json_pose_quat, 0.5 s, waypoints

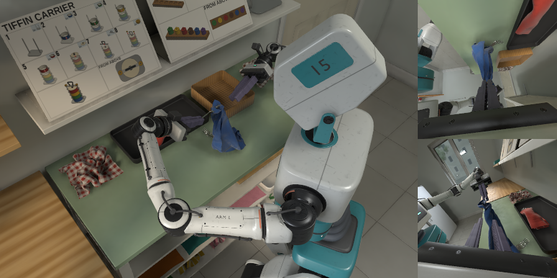R 414 -241 1015, 24 92 -30, 77 -37 -52, 27. L 480 -61 1021, -30 -83 -47, 93 -36 3, 3. Base. Camera 51 764 1942, 29 -61 -74, -90 -43 0
{"right": {"position": [0.414, -0.241, 1.015], "rotation": [0.481, -0.751, -0.291, -0.346], "gripper": 0.027}, "left": {"position": [0.480, -0.061, 1.021], "rotation": [0.301, 0.710, 0.480, -0.418], "gripper": 0.003}, "base": [0.000, 0.000, 0.000]}

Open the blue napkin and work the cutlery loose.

{"right": {"position": [0.453, -0.207, 1.042], "rotation": [0.584, -0.741, -0.171, -0.284], "gripper": 0.023}, "left": {"rotation": [0.302, 0.709, 0.480, -0.420], "gripper": 0.000}}
